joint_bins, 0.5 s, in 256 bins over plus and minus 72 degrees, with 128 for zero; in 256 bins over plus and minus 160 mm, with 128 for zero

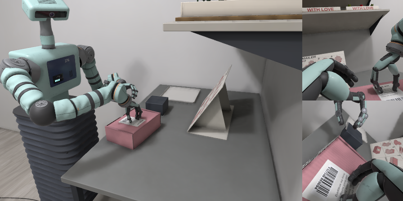R joints 67 37 -60 94 92 -67 13, 487 4 91, 1 0 -100, 33 94 0, 29, tips 12 19 104, 17 60 105, 4 60 105. L joints -1 21 -16 140 28 -55 61, 414 112 152, 47 -64 -61, -85 -15 -50, 22, tips 13 -22 104, 18 -56 105, 3 -56 105. Torso joints 278. Base. Camera 951 -812 578, -38 84 -39, 92 40 -3

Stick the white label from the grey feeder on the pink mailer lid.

129 130 128 135 127 127 134 99 128 127 128 128 128 128 128 128 128 132 141 140 129 144 126 132 70 128 128 128 128 128 128 128 128 128 128 128 128 128
